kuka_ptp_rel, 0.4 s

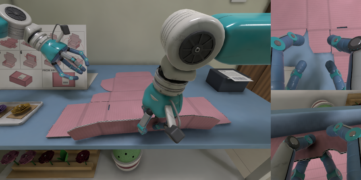R joints 62 30 -74 111 56 -82 47, 377 -45 54, 16 13 -98, 70 69 20, 5, tips 0 -10 124, 30 0 123, 0 8 124, -9 0 125. L joints 55 47 -48 68 -71 68 -116, 569 204 124, 7 -69 -72, -70 -55 46, 50, tips 0 32 123, 32 0 123, 0 -31 123, -32 0 123. Torso joints 453. Base. Head 0 32. Camera 167 0 288, 85 0 -53, 0 -100 0

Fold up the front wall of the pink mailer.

R: PTP_REL {A1 -0.30, A2 4.03, A3 3.77, A4 4.55, A5 2.47, A6 1.44, A7 -0.31}
R: GRIP(0.0)
R: SET_thumb({thumb_x 0.0, thumb_y 24.6, thumb_z -18.7})
R: SET_index({index_x -36.7, index_y 0.0, index_z -20.4})
R: SET_middle({middle_x 0.0, middle_y -30.1, middle_z -29.9})
R: SET_ring({ring_x 33.5, ring_y 0.0, ring_z -30.6})
L: PTP_REL {A1 -0.29, A2 -0.22, A3 0.73, A4 -1.46, A5 1.17, A6 0.98, A7 -3.06}
L: GRIP(51.5)
